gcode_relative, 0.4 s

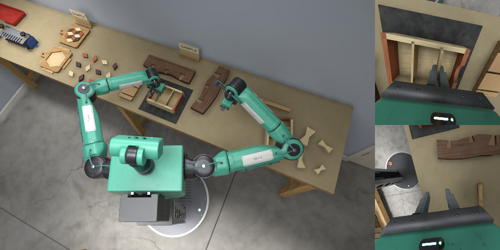R 410 -369 1101, 8 17 -98, 90 -43 0, 41. L 609 34 899, -1 0 -100, 42 91 0, 5. Base. Camera -155 -253 2204, 38 7 -92, 0 -100 -7

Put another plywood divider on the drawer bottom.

T2 G91 G1 X0.0 Y0.0 Z-10.8 A0.0 B0.0 C0.0 S0.2
